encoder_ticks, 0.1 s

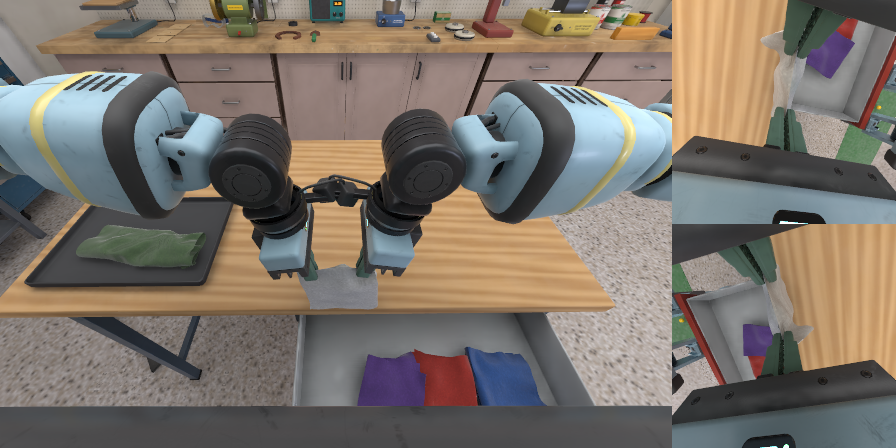R joints 119 29 -93 119 95 -77 0, 386 -45 1008, 1 18 -98, 100 -1 1, 3. L joints 126 28 -101 119 100 -69 -2, 383 41 1004, -1 -19 -98, -100 1 0, 3. Torso joints 449. Base. Head 0 49. Camera 167 0 1360, 66 0 -75, 0 -100 0
3399,2383,993,3405,3134,1171,2049,3,3484,2369,894,3405,3182,1264,2028,3,449,0,0,2048,2047,2602

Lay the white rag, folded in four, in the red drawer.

3393,2389,991,3450,3118,1178,2089,0,3481,2369,891,3449,3162,1273,2075,0,449,0,0,2048,2048,2601
